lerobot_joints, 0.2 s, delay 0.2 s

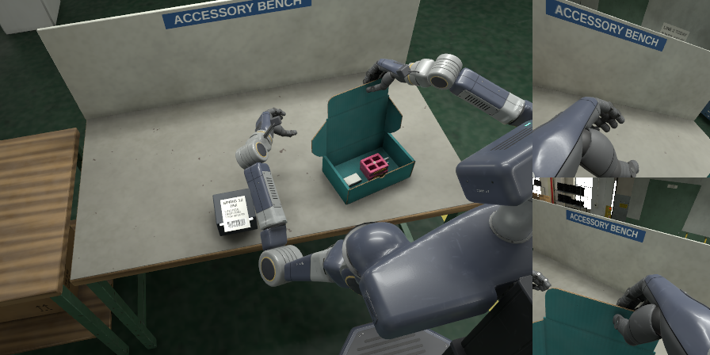R joints 28 84 -68 80 62 -53 51, 650 -15 291, 18 49 -85, 96 11 27, 0, tips 16 44 121, 21 57 125, 4 57 124, -13 56 122, -28 61 109. L joints 43 49 -38 73 69 -54 22, 674 230 194, 28 -78 -56, -96 -25 -14, 60, tips 15 -9 124, 21 -84 125, 4 -84 125, -12 -85 121, -28 -87 110. Torso joints 544. Base. Camera -254 455 1172, 60 -9 -79, -23 -97 -6
{"right_j1.pos": 28.2, "right_j2.pos": 84.2, "right_j3.pos": -68.5, "right_j4.pos": 80.1, "right_j5.pos": 62.4, "right_j6.pos": -53.5, "right_j7.pos": 51.0, "right_grip.pos": 0, "right_thumb_x.pos": 15.7, "right_thumb_y.pos": 43.5, "right_thumb_z.pos": 121.3, "right_index_x.pos": 20.6, "right_index_y.pos": 57.4, "right_index_z.pos": 125.5, "right_middle_x.pos": 4.2, "right_middle_y.pos": 56.6, "right_middle_z.pos": 124.4, "right_ring_x.pos": -12.6, "right_ring_y.pos": 55.7, "right_ring_z.pos": 121.9, "right_little_x.pos": -28.3, "right_little_y.pos": 60.8, "right_little_z.pos": 108.9, "left_j1.pos": 42.5, "left_j2.pos": 48.9, "left_j3.pos": -37.7, "left_j4.pos": 72.8, "left_j5.pos": 69.5, "left_j6.pos": -54.3, "left_j7.pos": 21.9, "left_grip.pos": 63, "left_thumb_x.pos": 14.6, "left_thumb_y.pos": -9.1, "left_thumb_z.pos": 124.2, "left_index_x.pos": 21.0, "left_index_y.pos": -84.4, "left_index_z.pos": 125.3, "left_middle_x.pos": 3.8, "left_middle_y.pos": -84.4, "left_middle_z.pos": 124.9, "left_ring_x.pos": -12.4, "left_ring_y.pos": -84.6, "left_ring_z.pos": 121.5, "left_little_x.pos": -27.7, "left_little_y.pos": -87.0, "left_little_z.pos": 109.5, "t1.pos": 543.6, "forward.pos": 0.0, "left.pos": 0.0, "turn_left.pos": 0.0}

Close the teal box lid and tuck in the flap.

{"right_j1.pos": 29.4, "right_j2.pos": 83.0, "right_j3.pos": -67.4, "right_j4.pos": 80.7, "right_j5.pos": 67.2, "right_j6.pos": -52.6, "right_j7.pos": 44.2, "right_grip.pos": 13, "right_thumb_x.pos": 15.3, "right_thumb_y.pos": 33.5, "right_thumb_z.pos": 123.2, "right_index_x.pos": 20.7, "right_index_y.pos": 63.4, "right_index_z.pos": 125.0, "right_middle_x.pos": 4.2, "right_middle_y.pos": 63.3, "right_middle_z.pos": 124.7, "right_ring_x.pos": -12.5, "right_ring_y.pos": 64.5, "right_ring_z.pos": 121.7, "right_little_x.pos": -28.2, "right_little_y.pos": 66.1, "right_little_z.pos": 108.9, "left_j1.pos": 44.1, "left_j2.pos": 45.0, "left_j3.pos": -38.9, "left_j4.pos": 79.8, "left_j5.pos": 63.2, "left_j6.pos": -53.1, "left_j7.pos": 28.5, "left_grip.pos": 63, "left_thumb_x.pos": 14.7, "left_thumb_y.pos": -9.2, "left_thumb_z.pos": 124.2, "left_index_x.pos": 21.0, "left_index_y.pos": -84.4, "left_index_z.pos": 125.1, "left_middle_x.pos": 3.9, "left_middle_y.pos": -84.4, "left_middle_z.pos": 124.8, "left_ring_x.pos": -12.3, "left_ring_y.pos": -84.7, "left_ring_z.pos": 121.4, "left_little_x.pos": -27.6, "left_little_y.pos": -86.9, "left_little_z.pos": 109.5, "t1.pos": 543.6, "forward.pos": 0.0, "left.pos": 0.1, "turn_left.pos": 0.0}
